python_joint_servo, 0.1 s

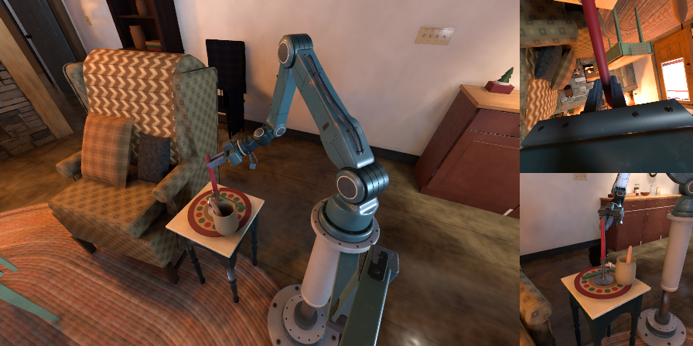R joints 36 49 122 -58 -15 110, 497 -74 905, 76 47 -46, -52 85 1, 16. Camera 57 423 1377, 33 -70 -63, -90 -43 0
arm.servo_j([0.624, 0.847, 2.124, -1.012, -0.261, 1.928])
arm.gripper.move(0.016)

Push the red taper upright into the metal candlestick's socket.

arm.servo_j([0.645, 0.881, 2.125, -1.049, -0.267, 1.882])
arm.gripper.move(0.000)
